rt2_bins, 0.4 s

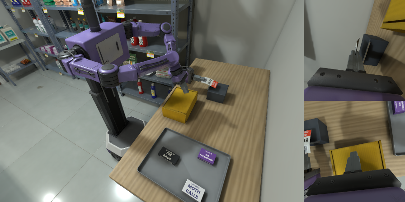R 623 39 157, 44 0 -90, 1 -100 0, 0. L 665 237 122, 100 2 -4, -4 0 -100, 0. Base. Camera 859 -630 739, -44 59 -68, 85 51 -10

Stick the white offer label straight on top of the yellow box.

0 128 128 128 128 128 128 253 91 68 148 127 133 130 245 128 128 128
